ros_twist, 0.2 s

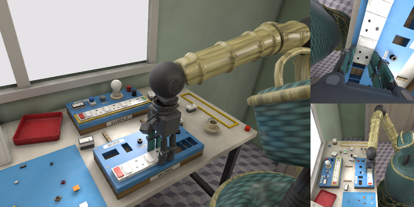R 345 145 65, 0 0 -100, 96 27 0, 44. Camera -81 334 509, 80 -30 -52, -32 -94 5

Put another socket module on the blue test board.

twist: {linear: {x: 0.000, y: 0.000, z: -0.005}, angular: {x: 0.02, y: -0.01, z: 0.00}}
gripper: {position: 0.054}
